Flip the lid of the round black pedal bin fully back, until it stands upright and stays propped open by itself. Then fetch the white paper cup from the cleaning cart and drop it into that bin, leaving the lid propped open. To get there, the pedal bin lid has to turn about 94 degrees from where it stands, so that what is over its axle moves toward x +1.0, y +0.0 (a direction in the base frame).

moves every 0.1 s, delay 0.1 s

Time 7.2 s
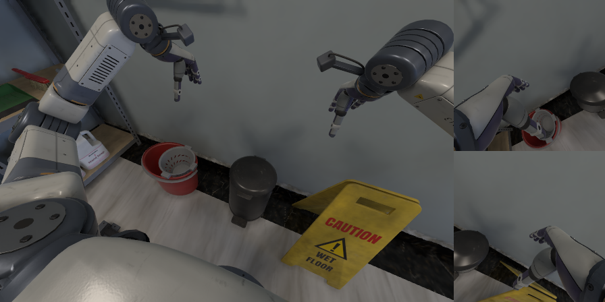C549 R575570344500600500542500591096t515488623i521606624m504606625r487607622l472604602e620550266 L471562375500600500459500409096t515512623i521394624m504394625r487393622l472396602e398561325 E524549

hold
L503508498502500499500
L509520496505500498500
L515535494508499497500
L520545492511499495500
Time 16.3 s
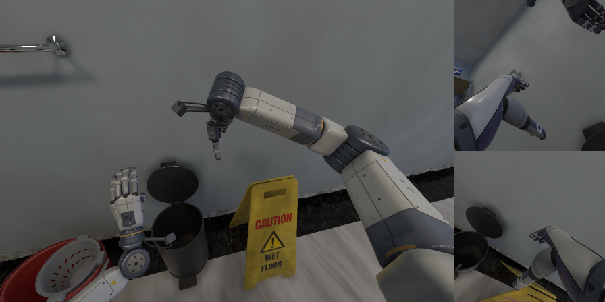C535 R479574362500600500469500595096t515488623i521606624m504606625r487607622l472604602e565555335 L417601340464501593500600499096t515512623i521394624m504394625r487393622l472396602e391619224 E482534

E332444
E344448
E361454
E386462
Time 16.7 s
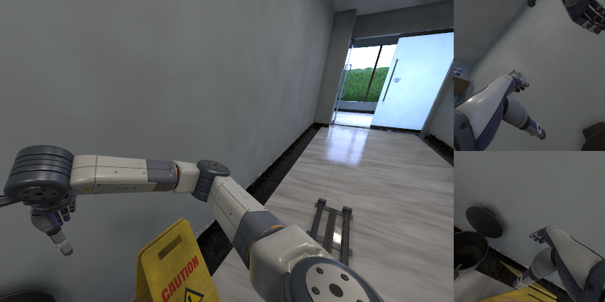C521 R396580313500600500414500551096t515488623i521606624m504606625r487607622l472604602e479561349 L364607255411501546500600499096t515512623i521394624m504394625r487393622l472396602e421624151 E440521

E414472
E446482
hold
hold
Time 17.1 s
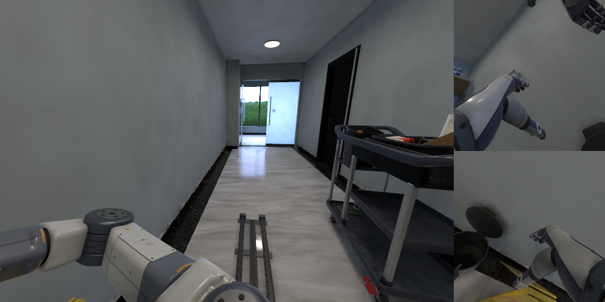C513 R370583262500600500401500512096t515488623i521606624m504606625r487607622l472604602e431564329 L364610196400501506501600500096t515512623i521394624m504394625r487393622l472396602e459628124 E416513

hold
hold
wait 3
R500498500 L500498500
R500493500e500493500 L500493500e499492500
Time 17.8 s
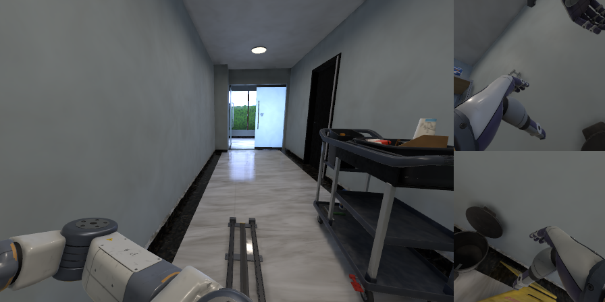C512 R369584257500600500400500508096t515488623i521606624m504606625r487607622l472604602e427564326 L366610191400501502501600500096t515512623i521394624m504394625r487393622l472396602e463628123 E414512

R500487500e500486500 L500487500e499485500
R500481500e500480500 L500480500e500479500
R500477500e500477500 L500476500e500478500
R500471500e499474499 L500471500e499476499
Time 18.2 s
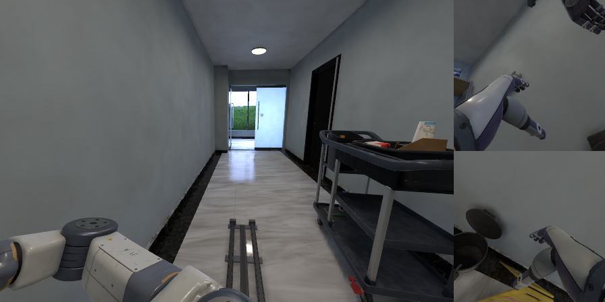C512 R369584257500600500400500508096t515488623i521606624m504606625r487607622l472604602e427565326 L365610191400501502501600500096t515512623i521394624m504394625r487393622l472396602e463629123 E414512

R500472500e500475499 L500473500e499477499
R500476500e500477500 L500476500e500478500
R500479500e500478500 L500479500e500478500
R500478500e500478500 L500478500e500478500
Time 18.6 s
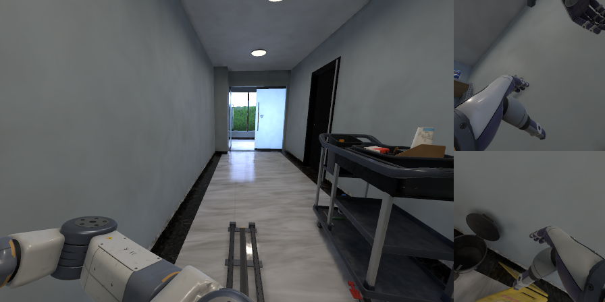C512 R369582257500600500400500508096t515488623i521606624m504606625r487607622l472604602e427564326 L365608191400501502501600500096t515512623i521394624m504394625r487393622l472396602e462629122 E414512

R500479500e500479500 L500479500e500478500
R500479500e500478500 L500479500e500478500
R500479500e500478500 L500479500e500478500
R500479500e500479500 L500479500e500478500
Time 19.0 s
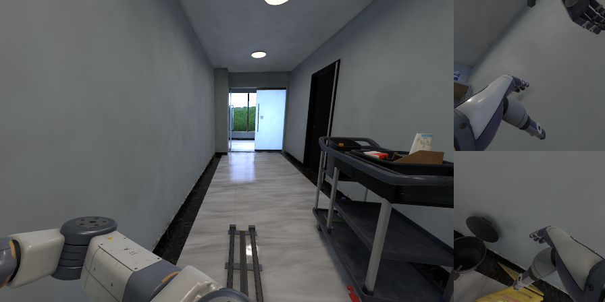C512 R369582257500600500400500508096t515488623i521606624m504606625r487607622l472604602e427564326 L366609191400501502501600500096t515512623i521394624m504394625r487393622l472396602e462628122 E414512

R500477500e500478500 L500477500e500478500
R500478500e500478500 L500478500e500478500
R500478500e500477500 L500478500e500478500
R500479500e500479500 L500479500e500478500
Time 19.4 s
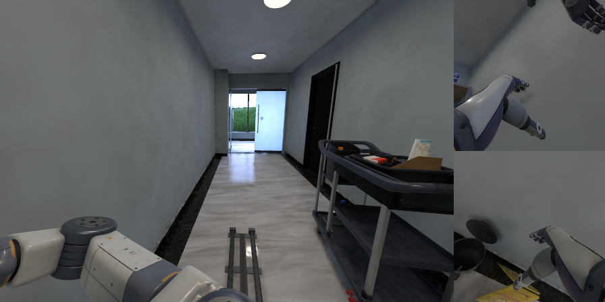C512 R369582257500600500400500508096t515488623i521606624m504606625r487607622l472604602e427564326 L366608191400501502501600500096t515512623i521394624m504394625r487393622l472396602e462629122 E414512

R500479500e500479500 L500479500e500479500
R500479500e500479500 L500479500e500479500
R500483500e500481501 L500482500e501480501
R500488500e501485501 L500488500e501482502
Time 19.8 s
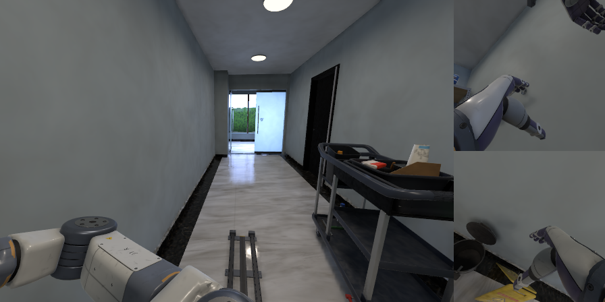C512 R369582257500600500400500508096t515488623i521606624m504606625r487607622l472604602e427564326 L366609191400501502501600500096t515512623i521394624m504394625r487393622l472396602e462628122 E414512

hold
hold
hold
hold
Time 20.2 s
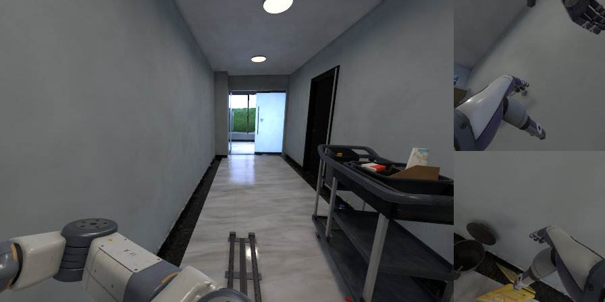C512 R369584257500600500400500508096t515488623i521606624m504606625r487607622l472604602e427565326 L366611191400501502501600500096t515512623i521394624m504394625r487393622l472396602e463628123 E414512

hold
hold
B500500499
B500498497
B500496494
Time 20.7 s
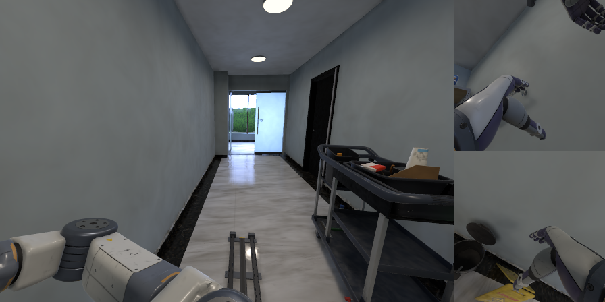C512 R369584257500600500400500508096t515488623i521606624m504606625r487607622l472604602e427564326 L366611191400501502501600500096t515512623i521394624m504394625r487393622l472396602e463628123 E414512

B500494490
B500492486
B500489483
B500487479
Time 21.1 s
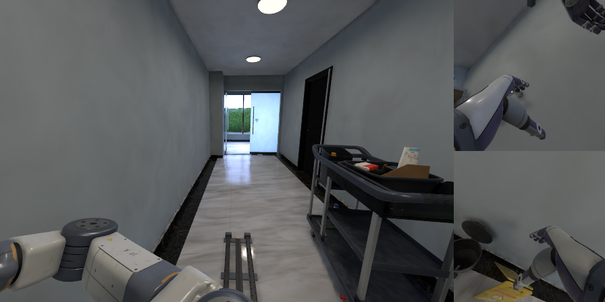C512 R369584257500600500400500508096t515488623i521606624m504606625r487607622l472604602e426564325 L365611191400501502501600500096t515512623i521394624m504394625r487393622l472396602e463628122 E414512

B501484476
B501482473
B502479470
B503477466
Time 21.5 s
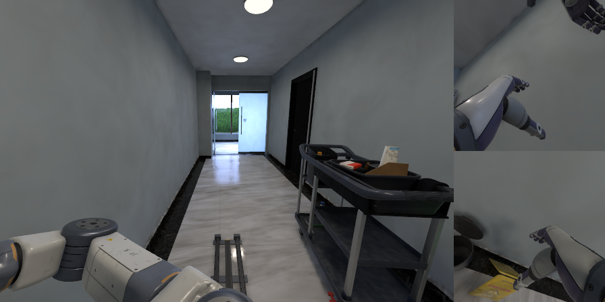C512 R369584257500600500400500508096t515488623i521606624m504606625r487607622l472604602e426564324 L366611191400501502501600500096t515512623i521394624m504394625r487393622l472396602e464628121 E414512

B503473463
B504470460
B506467457
B507465455
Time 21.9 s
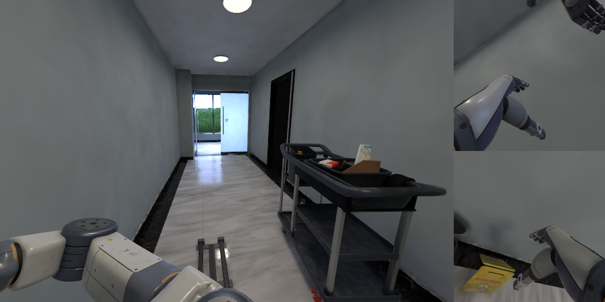C512 R369584257500600500400500508096t515488623i521606624m504606625r487607622l472604602e425565323 L365610191400500502500600500096t515512623i521394624m504394625r487393622l472396602e464628120 E414512

B509461452
B511458449
B514455446
B517454445
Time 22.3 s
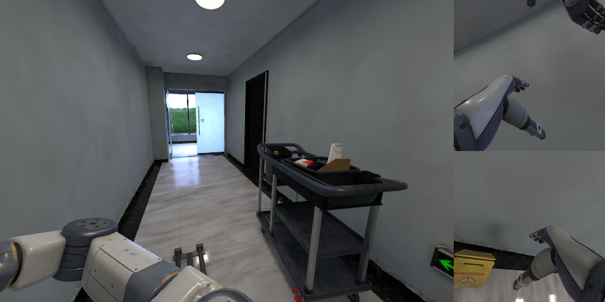C512 R369584257500600500400500508096t515488623i521606624m504606625r487607622l472604602e426565323 L365611191400500502500600500096t515512623i521394624m504394625r487393622l472396602e465628120 E414512

B520451443
B523448441
B527446439
B531444437
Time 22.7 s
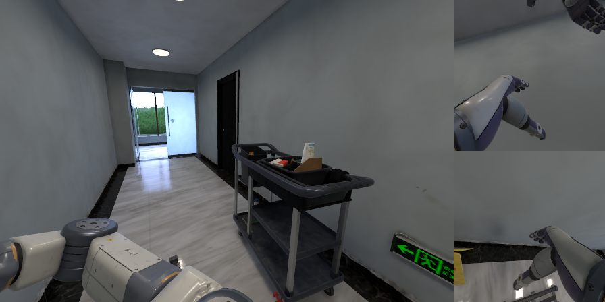C512 R369584257500600500400500508096t515488623i521606624m504606625r487607622l472604602e426565322 L365611191400500502500600500096t515512623i521394624m504394625r487393622l472396602e466628119 E414512

B535443435
B540443434
B543443434
B547443432
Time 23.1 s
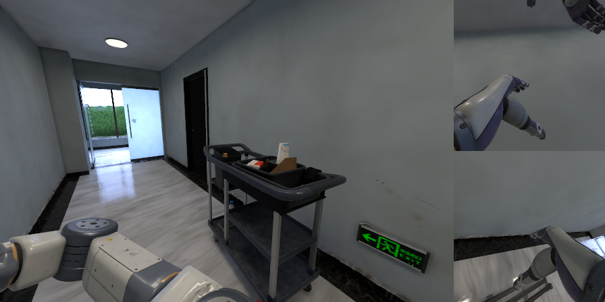C512 R369584257500600500400500508096t515488623i521606624m504606625r487607622l472604602e427564321 L365610191400500502500600500096t515512623i521394624m504394625r487393622l472396602e467628119 E414512

B552444431
B555446430
B559448430
B562451429
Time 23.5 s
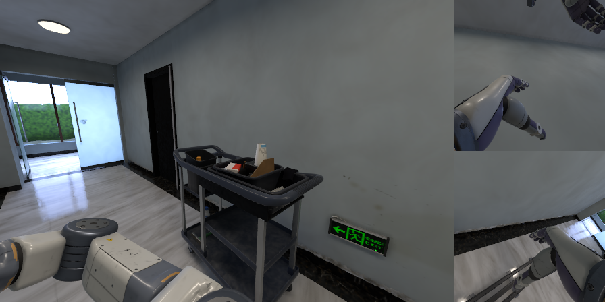C512 R369584257500600500400500508096t515488623i521606624m504606625r487607622l472604602e428564321 L366611191400501502501600500096t515512623i521394624m504394625r487393622l472396602e469628119 E414512

B564454430
B566457429
B568462430
B570465430
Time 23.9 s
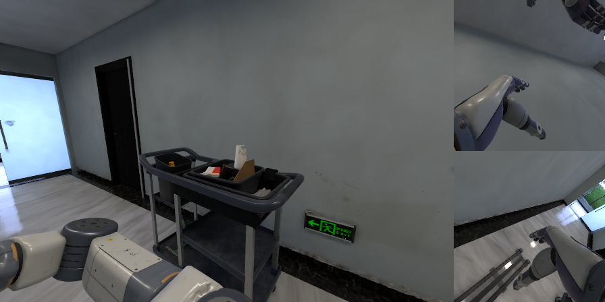C512 R369584257500600500400500508096t515488623i521606624m504606625r487607622l472604602e428564322 L366611191400501502501600500096t515512623i521394624m504394625r488393622l472396602e469628119 E414512

B570469431
B569474432
B569478433
B567481434
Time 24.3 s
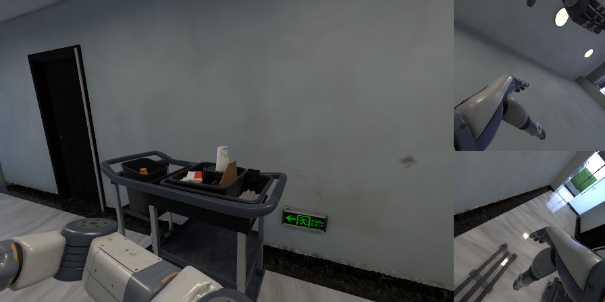C512 R369584257500600500400500508096t515488623i521606624m504606625r487607622l472604602e428564323 L366611191400501502501600500096t515512623i521394624m504394625r488393622l472396602e469628120 E414512

B566485435
B563490437
B560493439
B558496440
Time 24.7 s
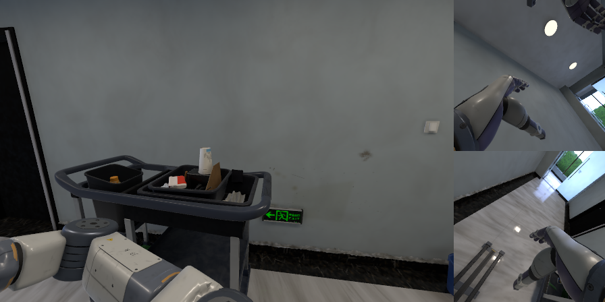C512 R369584257500600500400500508096t515488623i521606624m504606625r487607622l472604602e428564324 L366611191400501502501600500096t515512623i521394624m504394625r488393622l472396602e468628121 E414512

B555499442
B551500445
B547502447
B544505449
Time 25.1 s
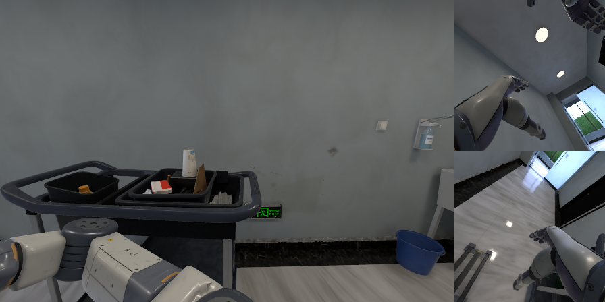C512 R369584257500600500400500508096t515488623i521606624m504606625r487607622l472604602e428564325 L366611191400501502501600500096t515512623i521394624m504394625r487393622l472396602e468628122 E414512

B540506451
B537506454
B533507457
B530508460
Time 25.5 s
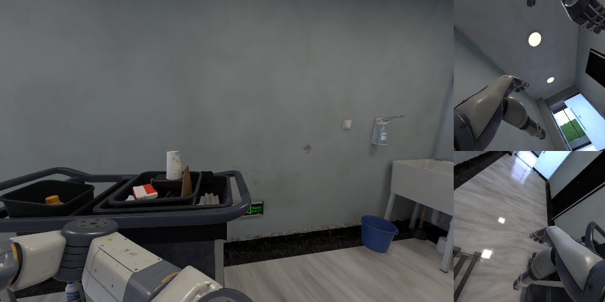C512 R369584257500600500400500508096t515488623i521606624m504606625r487607622l472604602e427564325 L366611191400501502501600500096t515512623i521394624m504394625r487393622l472396602e466628122 E414512

B527507462
B523507466
B520507469
B518507472
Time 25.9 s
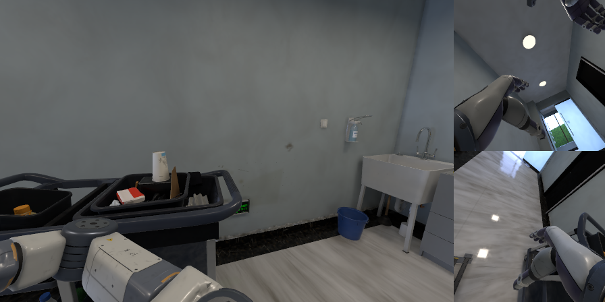C512 R369584257500600500400500508096t515488623i521606624m504606625r487607622l472604602e427564326 L366611191400501502501600500096t515512623i521394624m504394625r488393622l472396602e465628122 E414512

B515506475
B513505479
B510504482
B508504486
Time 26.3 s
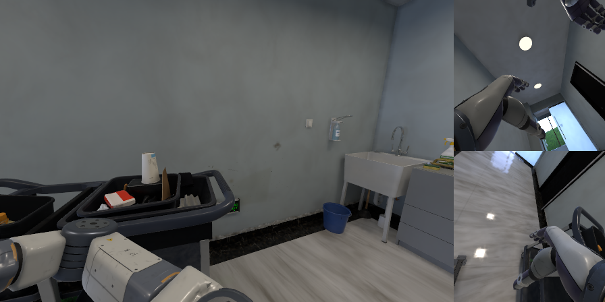C512 R369584257500600500400500508096t515488623i521606624m504606625r487607622l472604602e427564326 L366611191400501502501600500096t515512623i521394624m504394625r487393622l472396602e464628123 E414512

B506503489
B504502493
B502501496
hold
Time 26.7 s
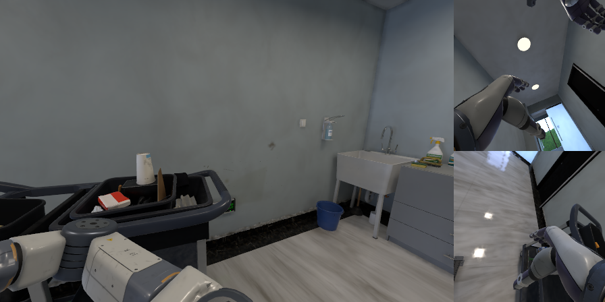C512 R369584257500600500400500508096t515488623i521606624m504606625r487607622l472604602e427564326 L366611191400501502501600500096t515512623i521394624m504394625r487393622l472396602e463628123 E414512

hold
hold
hold
R499498500
R496487502499504502500
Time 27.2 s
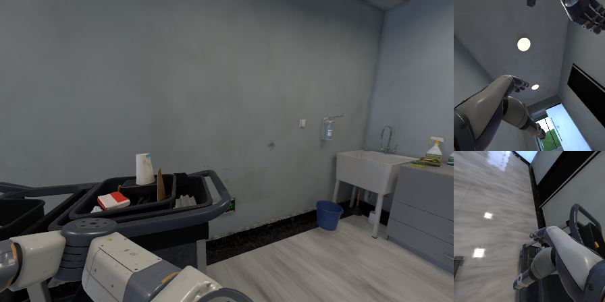C512 R369584257500600500400500508096t515488623i521606624m504606625r487607622l472604602e427564326 L366610191400501502501600500096t515512623i521394624m504394625r487393622l472396602e463628123 E414512

R493473504497507505500
R490458508495511508500
R489449513495514509500
R490445520494515510500
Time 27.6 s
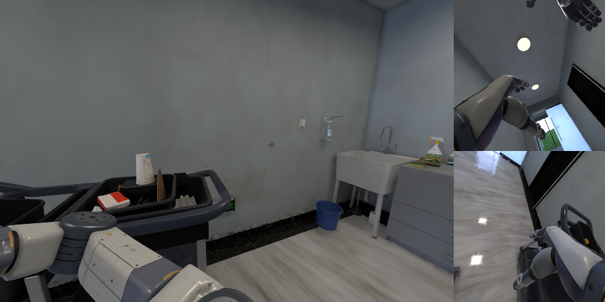C512 R365572259492600496402493519096t515488623i521606624m504606625r487607622l472604602e427560326 L366611191400501502501600500096t515512623i521394624m504394625r487393622l472396602e463628123 E414512

R493447524494515510500
R496451531494515510500
R498453536495515510500e515476516
R500457541495515510500e518477519
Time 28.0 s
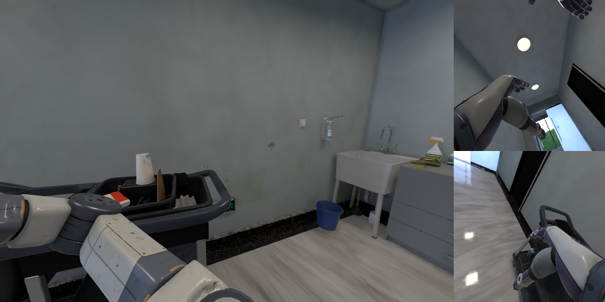C512 R362551270477597491410483540096t515488623i521606624m504606625r487607622l472604602e429551328 L366611191400501502501600500096t515512623i521394624m504394625r487393622l472396602e463628123 E414512

R503461545495514510500e519485521
R505467549494514510500
R506472551494514510500
R507475553495515509500
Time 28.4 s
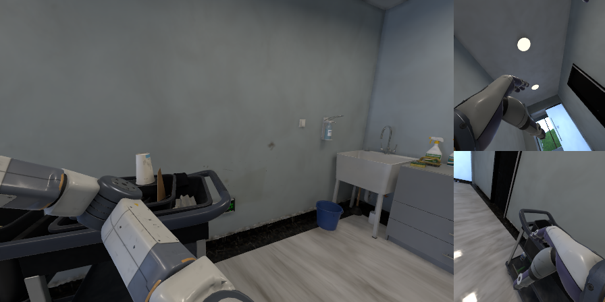C512 R363536288462592490423475558096t515488623i521606624m504606625r487607622l472604602e436544336 L365611191400501502501600500096t515512623i521394624m504394625r487393622l472396602e463628123 E414512

R509477554495515509500
R510481555495515509500
R511484555494514510500
R512486556495514510500
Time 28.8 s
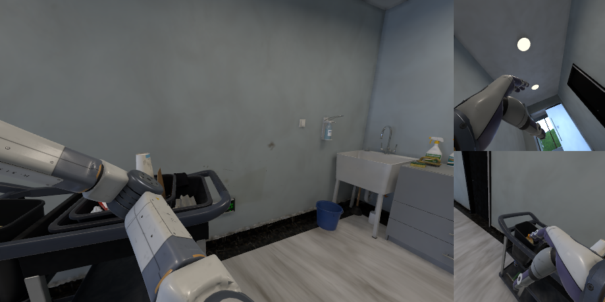C512 R366527310449586492440471575096t515488623i521606624m504606625r487607622l472604602e445544345 L365611191400501502501600500096t515512623i521394624m504394625r487393622l472396602e463628123 E414512

R514488557495514510500
R515491556495514509500
R516492556494515509500
R516494556494515509500
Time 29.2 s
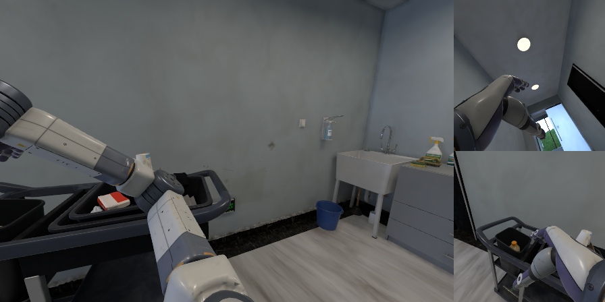C512 R372522333437577497460470587096t515488623i521606624m504606625r487607622l472604602e456547354 L365611191400501502501600500096t515512623i521394624m504394625r487393622l472396602e463628123 E414512

R517496556495514510500
R518498556495514509500
R519498556495514509500
R520499556494515509500
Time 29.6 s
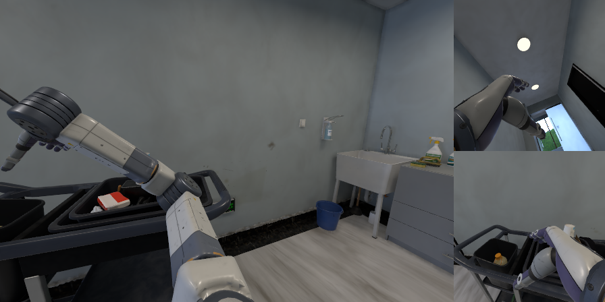C512 R378520355427569505482473595096t515488623i521606624m504606625r487607622l472604602e468551360 L365611191400501502501600500096t515512623i521394624m504394625r487393622l472396602e463628123 E414512

R520501555495514510500
R521502555495514510500
R522503554495514509500
R523505554494515509500
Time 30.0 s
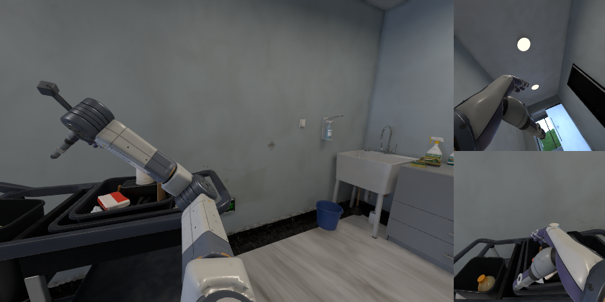C512 R386520378421559515503480598096t515488623i521606624m504606625r487607622l472604602e479555364 L365611191400501502501600500096t515512623i521394624m504394625r487393622l472396602e463628123 E414512

R524506554495515509500
R524508553495514510500
R525508552495514510500
R525510552494514509500
